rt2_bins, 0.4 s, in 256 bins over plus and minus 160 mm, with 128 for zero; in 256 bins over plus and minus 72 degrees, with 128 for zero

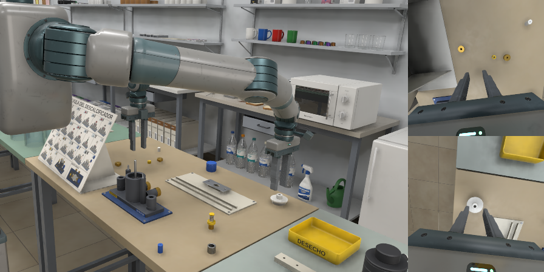R 754 -319 69, 0 0 -100, -100 0 0, 42. L 537 220 101, 0 0 -100, 100 1 0, 39. Base. Camera -276 -1027 590, 66 70 -28, 74 -67 5

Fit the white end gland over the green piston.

0 131 125 106 128 128 128 171 128 128 128 128 128 128 176 128 128 128
